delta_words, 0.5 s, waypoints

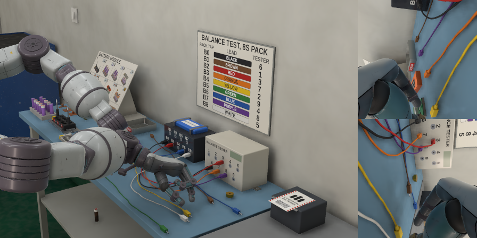R 19 713 1332, 46 60 -65, 85 -8 53, 6, tips 21 39 153, 24 77 155, 8 54 92. L -299 715 1800, -64 62 47, -54 8 -84, 5, tips 21 -40 153, 24 -76 155, 9 -55 93. Base. Camera 763, 0 32 95, 100 0 0

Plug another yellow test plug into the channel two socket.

R left 2 down 24 away 13 tipaway 0 close 1t499500500i500500500m500500500 L down 30 away 2 tipaway 0 open 1t500500500i499500500m500500500 B500500500
